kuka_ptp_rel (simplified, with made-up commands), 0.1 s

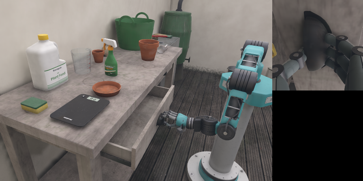R joints -35 92 75 80 -8 75, 612 55 768, 71 -69 -13, 11 -8 99, 18, tips 0 -18 122, 19 15 123, 0 15 123, -19 15 123. Camera 1063 767 1361, -34 -82 -46, -93 36 3

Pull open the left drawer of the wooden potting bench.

PTP_REL {A1 -2.60, A2 -0.56, A3 1.92, A4 0.01, A5 2.37, A6 1.51}
GRIP(3.4)
